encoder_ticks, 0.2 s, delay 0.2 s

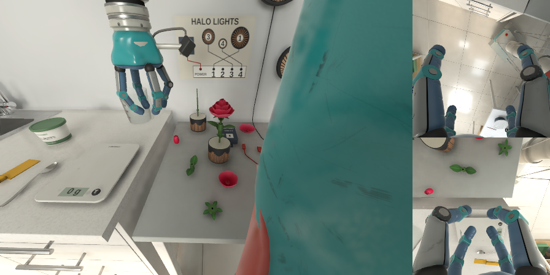R joints 82 72 -83 126 92 -77 -5, 366 -257 1115, 0 0 -100, 26 97 0, 36, tips 0 -29 123, 21 0 124, 0 21 124, -21 0 124. L joints 99 60 -57 98 -67 112 -24, 412 214 1366, 0 0 -100, 0 -100 0, 126, tips 0 73 123, 73 0 123, 0 -73 123, -73 0 123. Torso joints 613. Base. Head -59 34. Camera 121 -76 1225, 42 -71 -57, -86 -51 0
2977,2866,1109,3479,3095,1174,1996,36,0,-29,123,21,0,124,0,21,124,-21,0,124,3173,2727,1405,3158,1285,3324,1779,126,0,73,123,73,0,123,0,-73,123,-73,0,123,613,0,0,2048,1371,2439

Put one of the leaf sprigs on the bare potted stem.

2836,2891,1049,3463,2941,1274,2008,14,0,-21,123,17,0,122,0,17,122,-17,0,122,3173,2727,1405,3158,1285,3324,1779,126,0,73,123,73,0,123,0,-73,123,-73,0,123,613,0,0,2048,1372,2439
